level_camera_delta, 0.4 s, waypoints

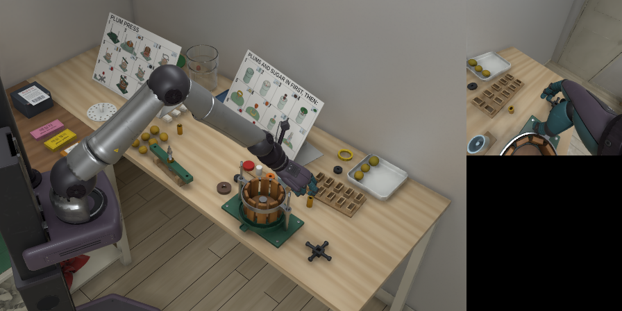R 218 1207 1156, 13 94 31, 87 4 -49, 55, tips 15 12 125, 24 80 126, 6 84 126, -10 40 66, -21 39 60. Base. Camera 1391, 1 68 73, 100 -1 0

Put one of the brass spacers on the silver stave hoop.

R539555558475468506482t500509500i500491500m500489500r500500500l501500500 B500500500
